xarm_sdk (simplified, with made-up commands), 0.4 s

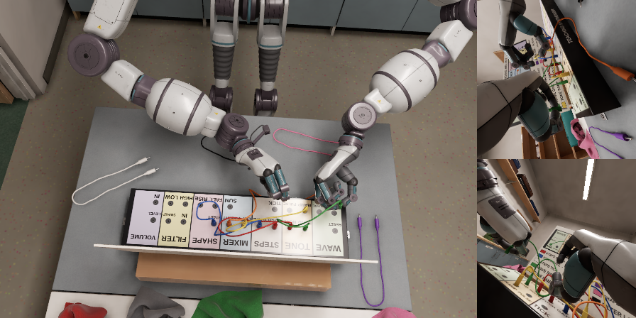R 679 114 138, 75 45 -49, 43 23 87, 12, tips 24 35 133, 26 81 135, 8 54 93. L 688 280 126, 86 34 -38, -38 92 -3, 0, tips 24 -43 133, 28 -69 135, 9 -56 79. Base. Camera 1063 -10 1194, -43 0 -90, -5 100 3
right.set_servo_cartesian([679.3, 113.9, 137.7, 119.0, -1.0, 120.5])
right.set_gripper_position(85)
right.move_thumb(24.1, 35.5, 132.8)
right.move_index(26.3, 81.2, 135.1)
right.move_middle(8.0, 54.3, 92.8)
left.set_servo_cartesian([687.7, 279.9, 126.5, -175.3, 67.4, -153.4])
left.set_gripper_position(0)
left.move_thumb(23.9, -43.4, 132.7)
left.move_index(28.0, -69.2, 135.4)
left.move_middle(9.0, -55.6, 78.6)
base.move(0.0, 0.0, 0.0)

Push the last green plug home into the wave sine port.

right.set_servo_cartesian([680.6, 115.4, 136.6, 118.7, -1.1, 120.5])
right.move_thumb(24.2, 35.2, 132.7)
right.move_index(26.3, 81.2, 135.0)
right.move_middle(8.0, 54.4, 92.5)
left.set_servo_cartesian([688.1, 279.3, 106.4, -175.7, 67.9, -153.7])
left.set_gripper_position(4)
left.move_thumb(25.1, -51.9, 129.0)
left.move_index(29.2, -60.6, 131.1)
left.move_middle(9.0, -55.6, 78.5)
base.move(0.0, 0.1, 0.0)
